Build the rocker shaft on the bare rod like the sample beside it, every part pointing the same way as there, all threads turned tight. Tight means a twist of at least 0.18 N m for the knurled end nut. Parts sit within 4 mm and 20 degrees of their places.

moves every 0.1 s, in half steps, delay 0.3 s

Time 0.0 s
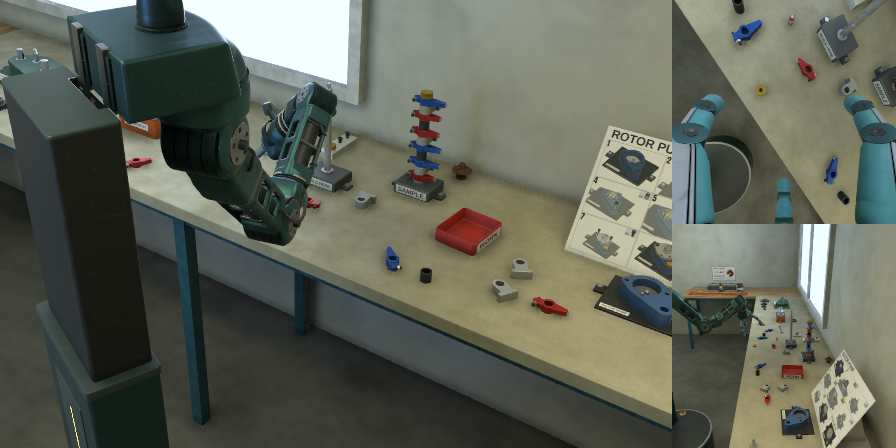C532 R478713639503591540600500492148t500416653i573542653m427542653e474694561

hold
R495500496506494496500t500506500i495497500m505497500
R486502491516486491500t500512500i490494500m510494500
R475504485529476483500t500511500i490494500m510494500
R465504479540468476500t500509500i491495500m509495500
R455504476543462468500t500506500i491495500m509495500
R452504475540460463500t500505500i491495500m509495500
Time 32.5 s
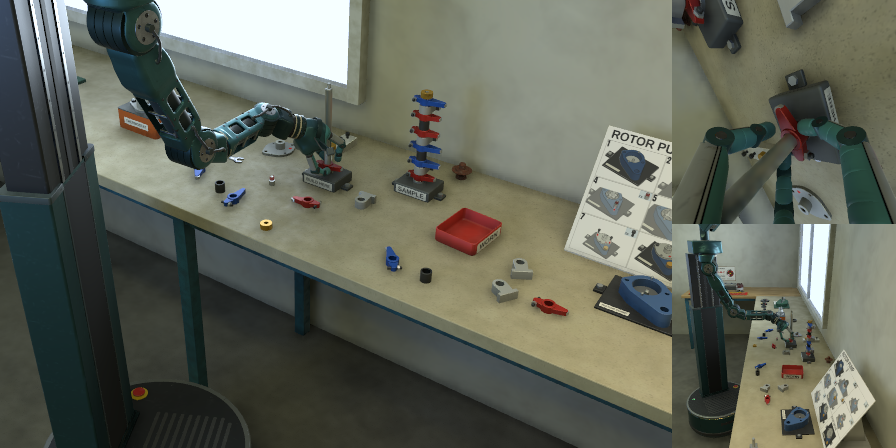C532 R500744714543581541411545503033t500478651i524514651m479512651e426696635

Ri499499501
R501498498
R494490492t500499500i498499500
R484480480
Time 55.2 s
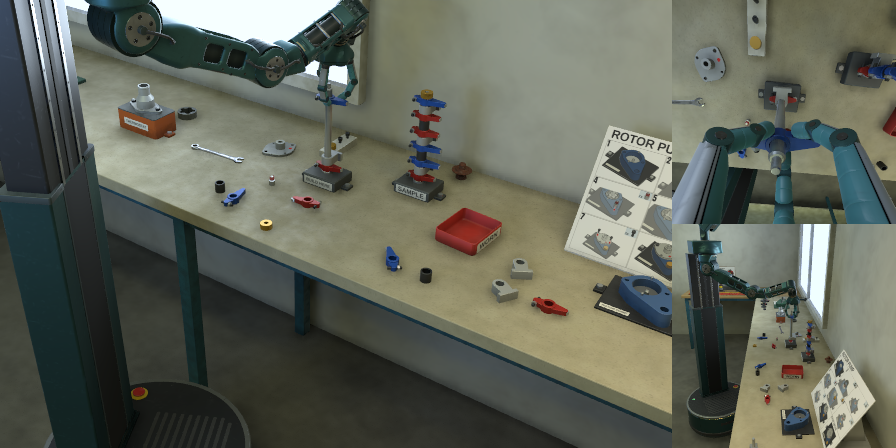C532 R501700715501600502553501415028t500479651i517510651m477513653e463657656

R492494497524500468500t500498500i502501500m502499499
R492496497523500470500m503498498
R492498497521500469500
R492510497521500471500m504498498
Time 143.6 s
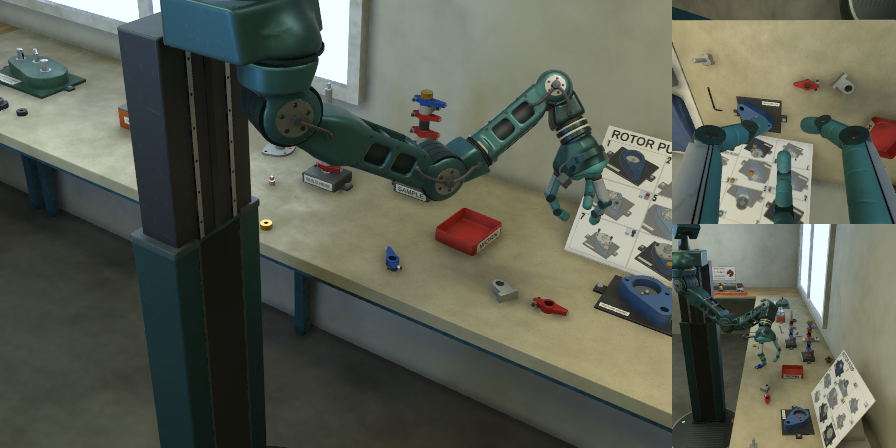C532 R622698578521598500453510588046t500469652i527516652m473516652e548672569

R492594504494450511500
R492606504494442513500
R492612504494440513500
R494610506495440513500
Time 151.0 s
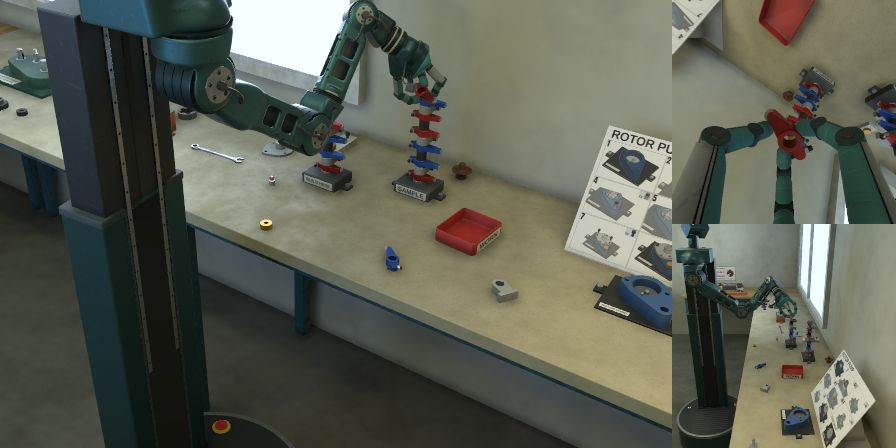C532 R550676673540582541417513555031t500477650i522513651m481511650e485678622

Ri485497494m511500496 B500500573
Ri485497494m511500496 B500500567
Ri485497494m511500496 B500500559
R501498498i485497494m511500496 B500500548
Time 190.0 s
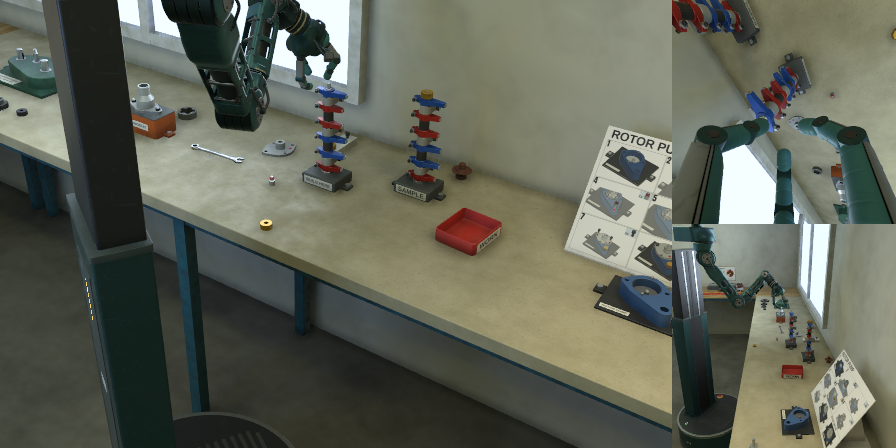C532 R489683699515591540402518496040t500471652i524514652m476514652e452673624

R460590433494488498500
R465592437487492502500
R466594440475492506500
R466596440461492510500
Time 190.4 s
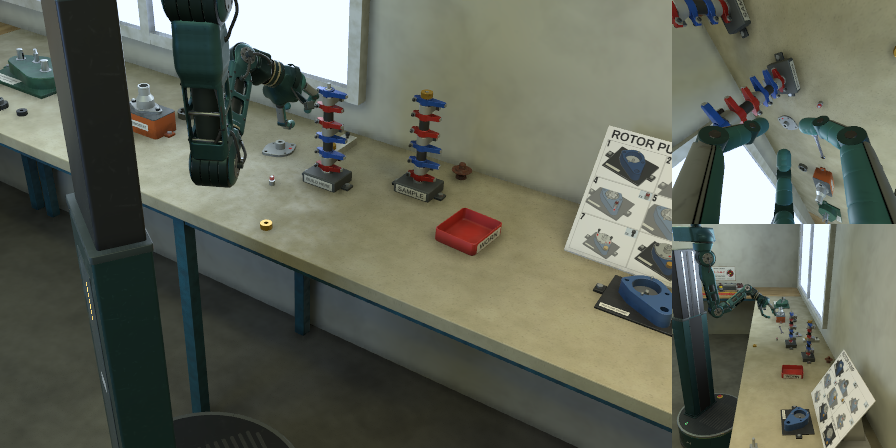C532 R478699683519582554405528490042t500471653i525515652m475514653e445684590

R467596442451492513500
R468594445446492515500
R472590452449492514500
R478584461458494513500
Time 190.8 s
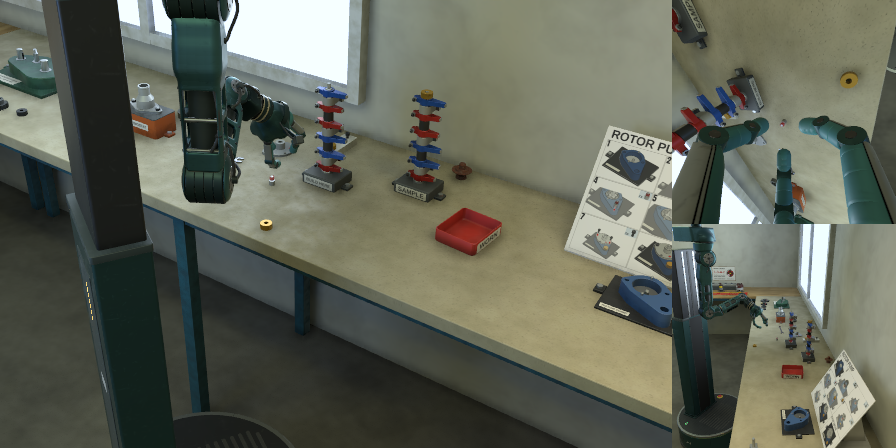C532 R470719669512591540405522479042t500471653i525515652m475514653e444684578

R486572474471496509500
R494554487486498504500
R499532497
R500512500
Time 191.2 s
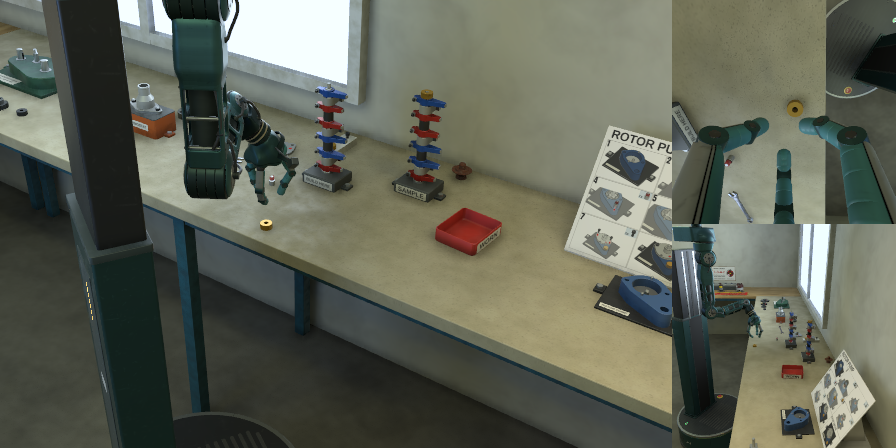C532 R464739658502600506405504470042t500471653i525515652m475514653e444684583

hold
hold
R500514500
R500526500
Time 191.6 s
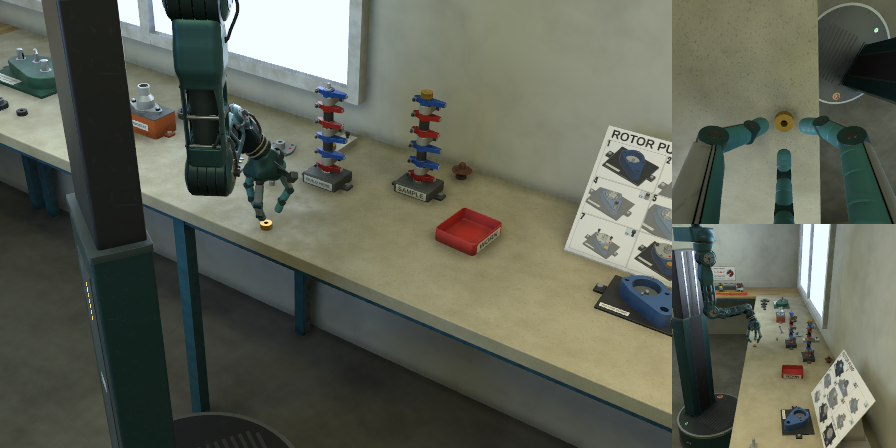C532 R463747656500600500405500469042t500471653i525515652m475514653e444684585

R500532500
R500532500t500503499i498499500m502499500
R500528500t500504499i496498499m504498499
R500524500t500502500i499499500m501499500
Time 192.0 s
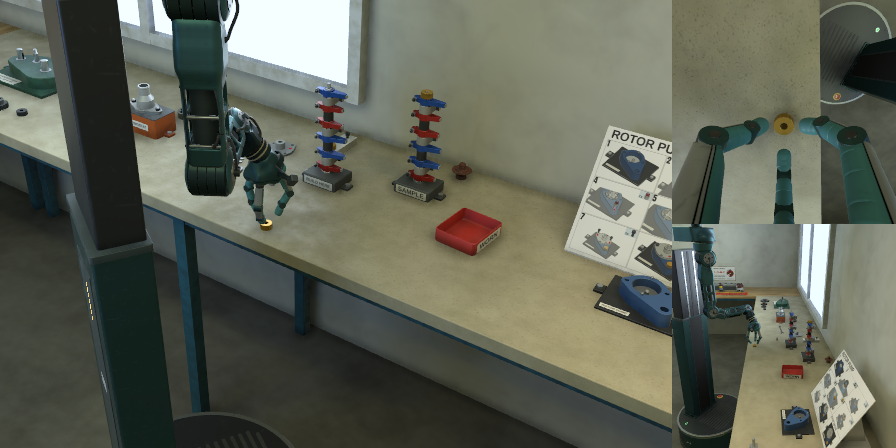C532 R463749656500600500405500469042t500471653i525515652m475514653e444684585

R500514500t500503499i497498499m504498499
Rt500499500i500500501m499500500
Rt500499500
Rt500501501i499500501m501499501
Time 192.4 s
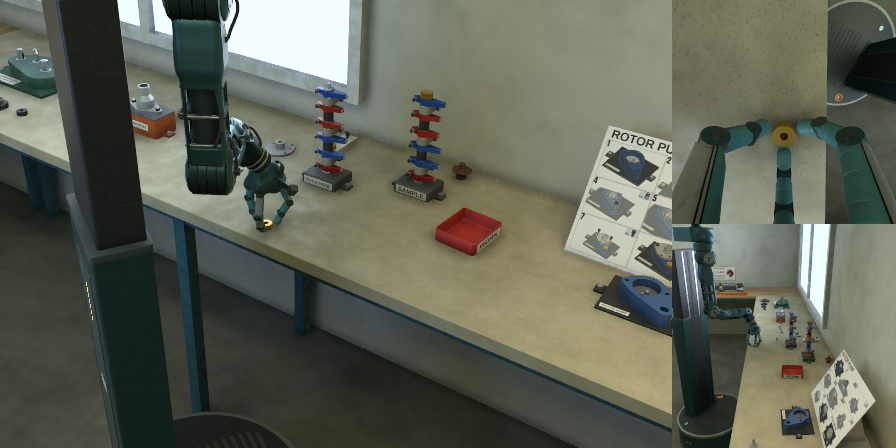C532 R463756656500600500405500469036t500474652i523513652m477513652e444684586

Rt500504500i496498500m503498500
Rt500505500m504498500
Rt500505500i495497500m505497500
Rt500505500i496498500
Rt500501500i499499500m501500500
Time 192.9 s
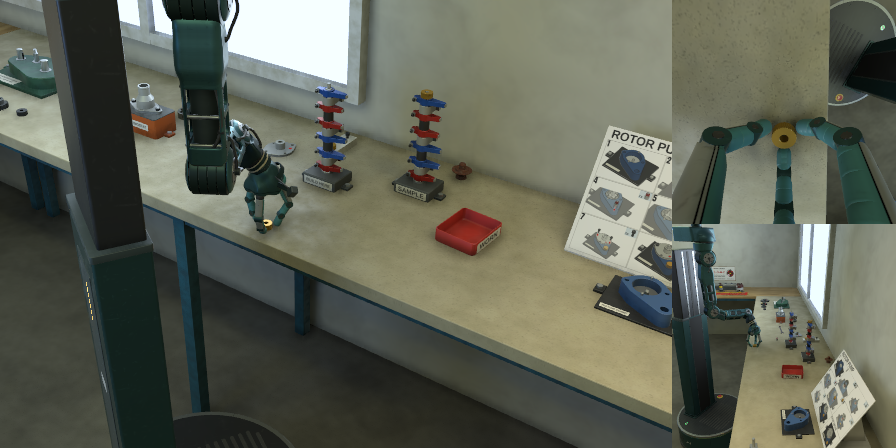C532 R463756656500600500405500469033t500475653i522512653m479512653e444684586

Rt500505498i494496497m506497497
Rt500509496i489493494m511494494
Rt500511494i486492492m514492492
Rt500511495m513492493
hold
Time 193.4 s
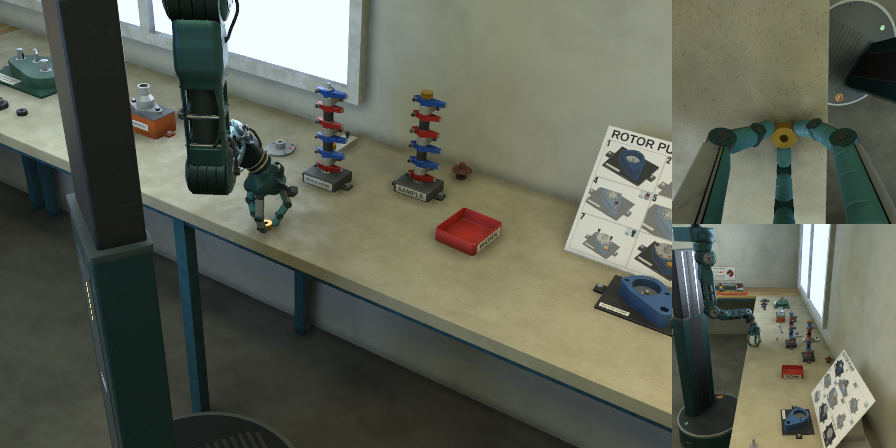C532 R463756656500600500405500469027t500478653i519511653m481511653e444684586

Rt500510496i487493494
hold
R500496500
R500478500
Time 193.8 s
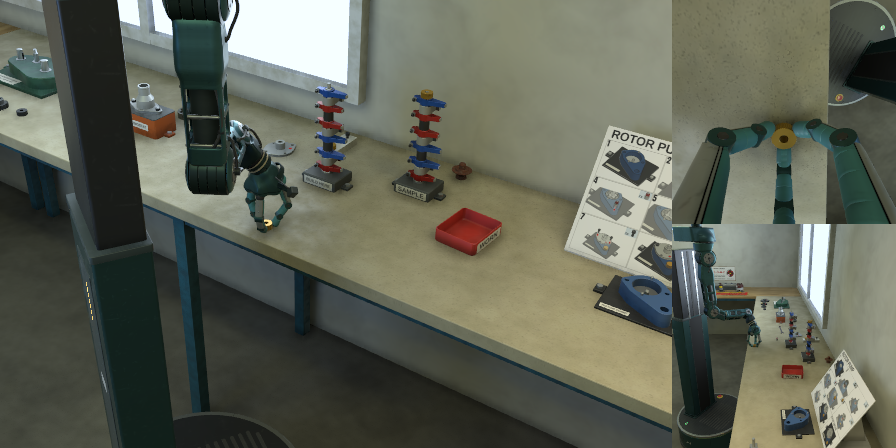C532 R463756656500600500405500469025t500479652i518510652m482510652e444684586

R500456500
R501432503502500501500
R503418503505498498500
R509410511516492495500
R516408520529488491500
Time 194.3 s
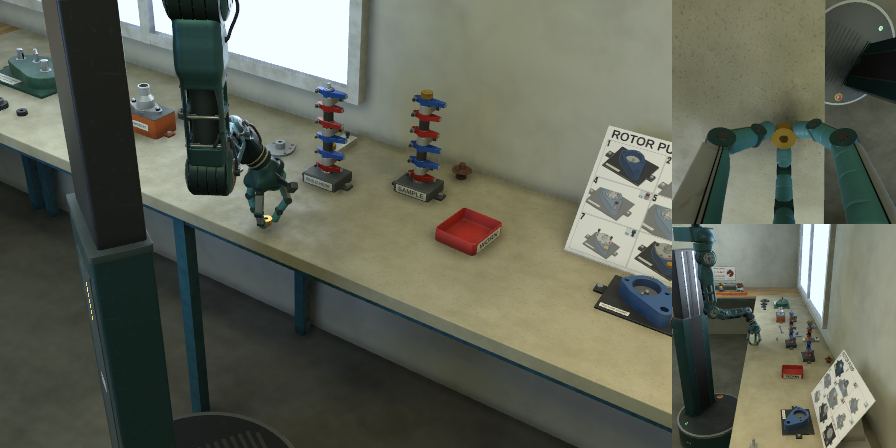C532 R463752656500600500405500469025t500479652i518510652m482510652e444684585

R526404530534484486500
R531400538535480485500
R535400546531478483500
R537402551528478480500
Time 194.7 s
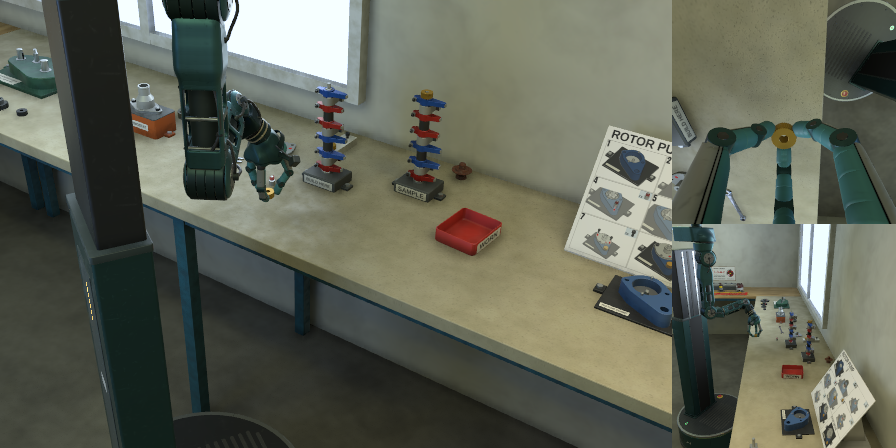C532 R465733659503599512407508464025t500479652i518510652m482510652e444684580

R537406557529480478500
R540410562529480476500
R542416569522480478500
R544420574508482482500
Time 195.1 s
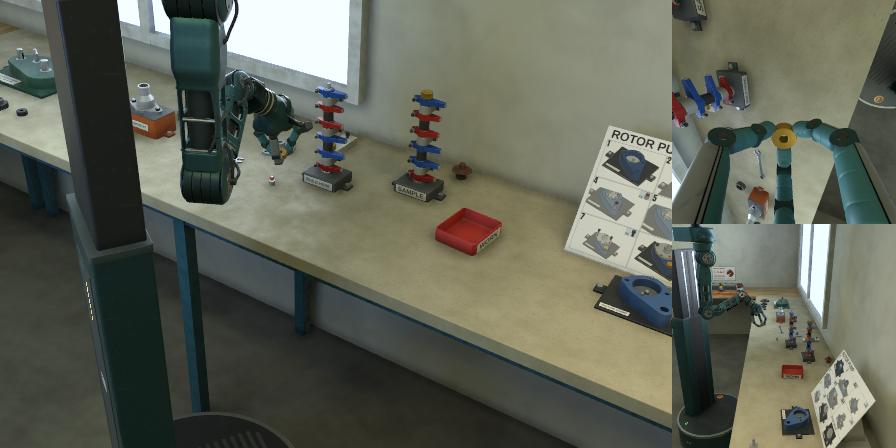C532 R472712668512593535415528455025t500479652i518510652m482510652e443684578

R545422579491482490500
R545424583473480497500
R548432588458480505500
R548444588447482512500
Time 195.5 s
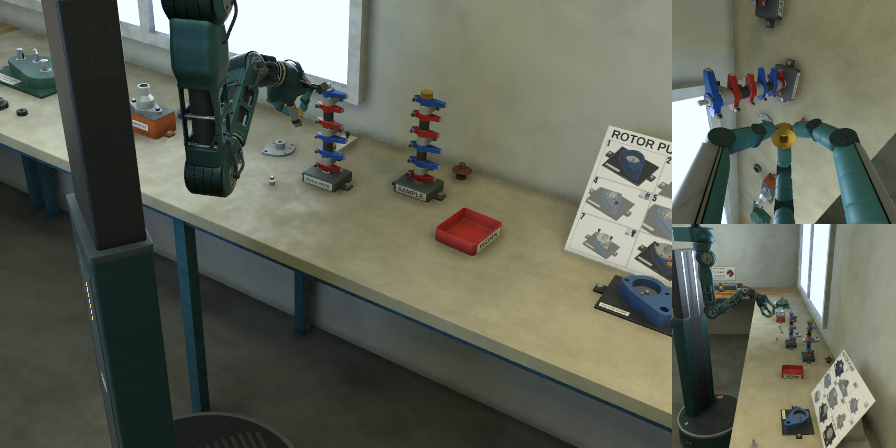C532 R481694683519584551428547449025t500479652i518510652m482510652e445684588

R545462585449484514500
R540482581455488514500
R531496564466492512500
R519500543478496509500
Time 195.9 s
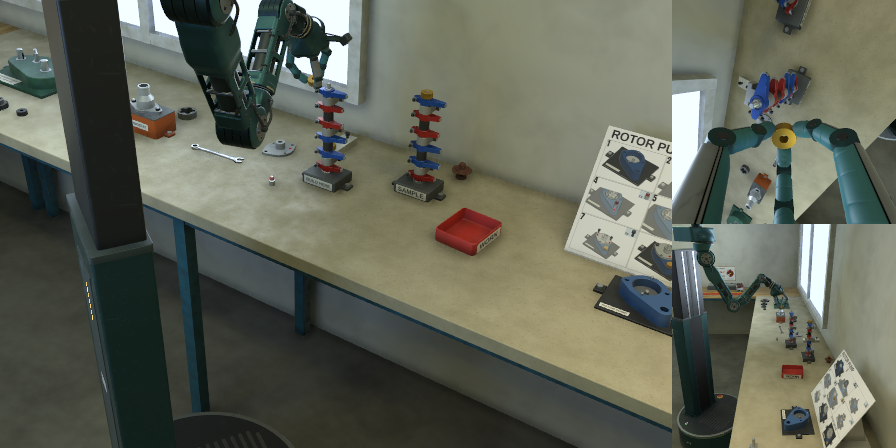C532 R491680701511596527436528429025t500479652i518510652m482510652e458672624

R509502522
R504502508497500501500
R500500500
R500498500503500499500
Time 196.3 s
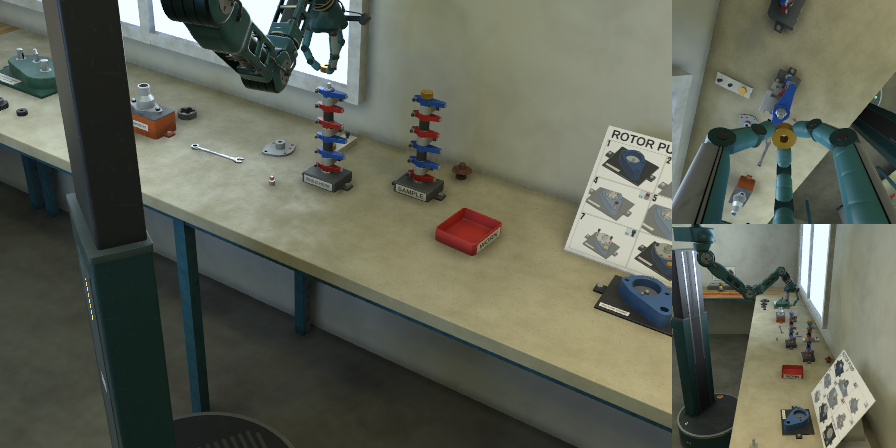C532 R497679714500600501440501420025t500479652i518510652m482510652e467654645

R500500500
hold
R500502500
R503514499
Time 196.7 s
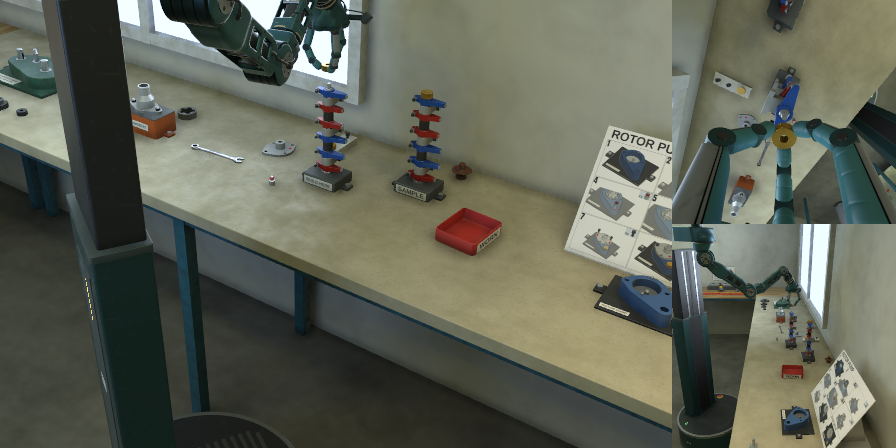C532 R498679715500600500440500420025t500479652i518510652m482510652e467652646

R504528495
R506534496
R505534498
R503528499
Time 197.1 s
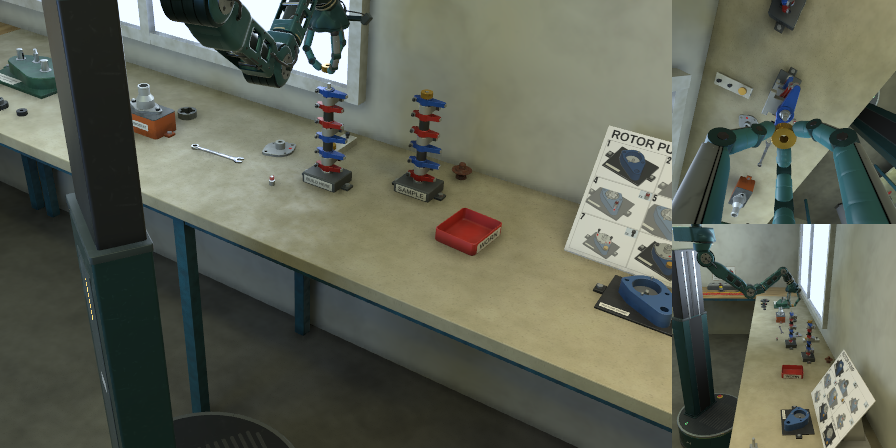C532 R498680715500600500440500420025t500479652i518510652m482510652e467653645

R501520498
R500514500
R498514499
R498510499
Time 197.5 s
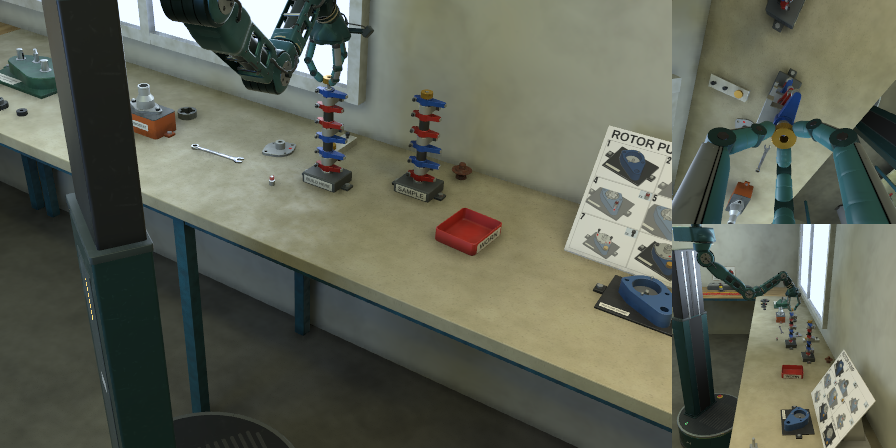C532 R499687714500600500440500420025t500479652i518510652m482510652e467656643

hold
hold
R501502498497542501500t500512495i486491493m513492494
R499502497497582501500i485490492m514491493
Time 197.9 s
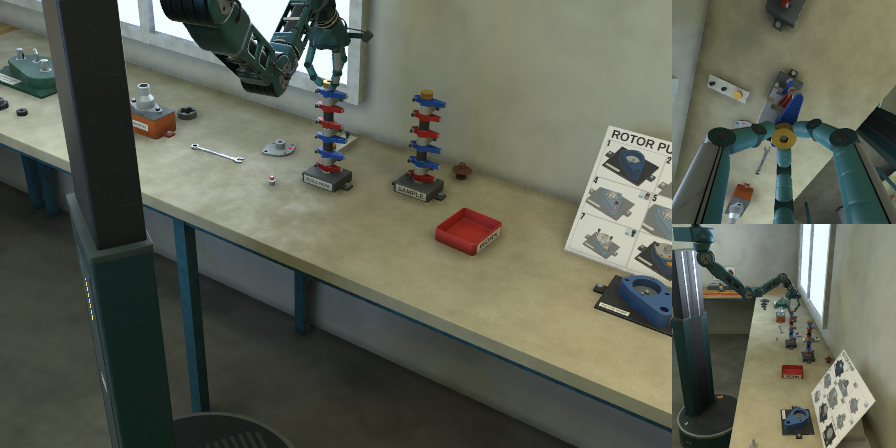C532 R499689714500600501440501420025t500479652i518510652m482510652e466656642

R498502499500600500500t500513494i486491492
R498502499500602500500i486491492m515491492
R498502499500604500500
R498502499498604499500t500510496i489493495m511493495
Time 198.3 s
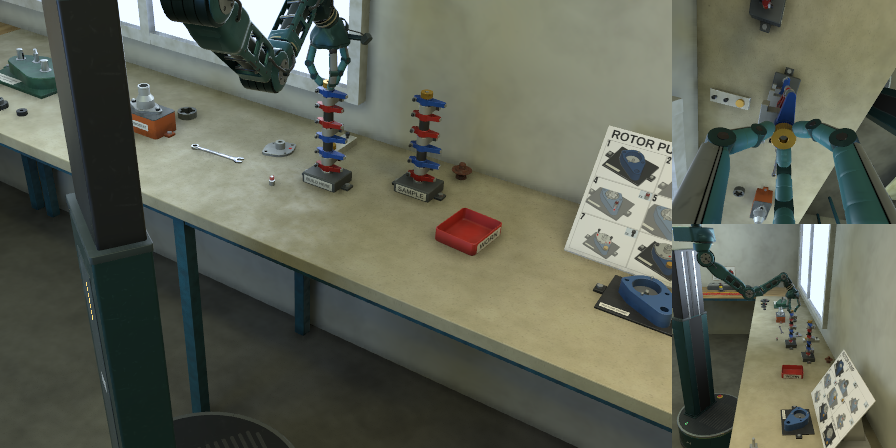C532 R499689714500600500420500440025t500479652i518510652m482510652e465654645

R498502499498596499500t500503499i496497499m504498499
R500502500498586499500t500499500i501500500m499500500
R500500500500544500500t500499500i501501500
R500500500500480500500t500498500i502501500m499501500
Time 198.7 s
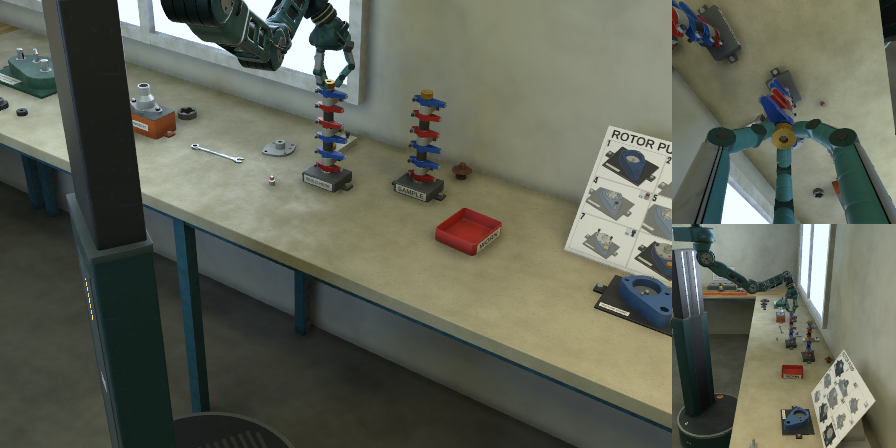C532 R499690714500600501401500510025t500479652i518510652m482510652e464644653

R501500498500430500500t500498500i502501500m498501500
R501498498500406500500t500495500i504503500m496503500
R501498498500398500500t500499500i501501500m499501500
R500498500500394500500
